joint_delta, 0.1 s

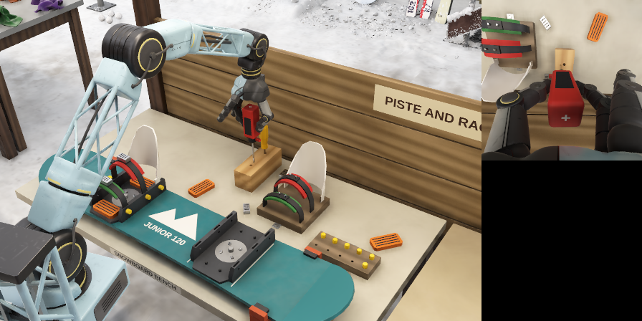R joints 14 42 -3 72 4 66 -92, 833 -207 244, -1 4 -100, 27 96 3, 34, tips 0 -28 174, 30 106 172, 0 29 177, -30 95 176. Torso joints 545. Base. Camera -652 -810 1239, 75 33 -58, 36 -93 -6

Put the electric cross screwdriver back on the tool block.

R499504499497501500505485t500536484i500502499m500445468r500500500 B500500500
